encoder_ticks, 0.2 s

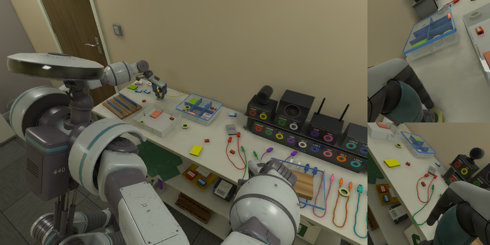R joints 86 123 -76 126 120 -38 -41, 392 -567 164, 1 -1 -100, 87 50 0, 19, tips 21 31 153, 23 86 155, 9 55 93. L joints 91 47 -65 72 101 -64 -53, 843 303 23, 0 -1 -100, -40 92 -1, 0, tips 22 -45 153, 25 -70 155, 8 -54 87. Torso joints 430. Base. Camera -162 -666 943, 60 46 -65, 58 -82 -5
3029,3442,1178,3476,3418,1621,1578,19,21,31,153,23,86,155,9,55,93,3083,2588,1308,2864,3197,1325,1441,0,22,-45,153,25,-70,155,8,-54,87,430,0,0,2048

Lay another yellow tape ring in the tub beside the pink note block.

3029,3442,1178,3476,3418,1621,1577,19,22,31,153,22,85,155,8,55,93,3092,2592,1312,2873,3195,1314,1453,0,22,-50,152,25,-65,154,8,-54,86,430,0,0,2048
